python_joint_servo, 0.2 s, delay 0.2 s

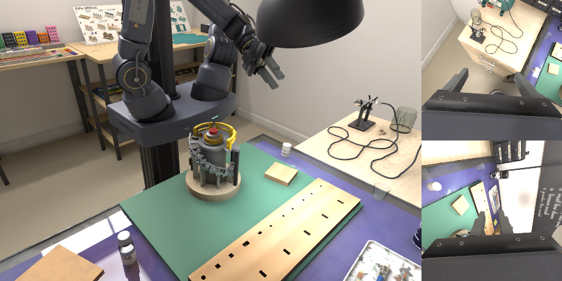R joints -73 35 -22 113 -79 52 29, 455 24 250, 85 -18 -50, 49 -11 87, 26. L joints -23 -35 -3 114 -41 79 35, 288 334 375, 52 20 -83, 36 -93 0, 97. Torso joints 444. Base. Camera 865 -604 488, -63 59 -51, 68 73 0
right.servo_j([-1.269, 0.602, -0.389, 1.973, -1.383, 0.915, 0.509])
right.gripper.move(0.026)
left.servo_j([-0.394, -0.607, -0.060, 1.991, -0.716, 1.371, 0.608])
left.gripper.move(0.097)
torso.move(0.444)
base.move(0.000, 0.000, 0.000)

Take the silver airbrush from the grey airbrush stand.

right.servo_j([-1.269, 0.602, -0.389, 1.973, -1.382, 0.916, 0.509])
left.servo_j([-0.394, -0.608, -0.061, 1.991, -0.716, 1.371, 0.608])
base.move(0.005, 0.109, 0.066)
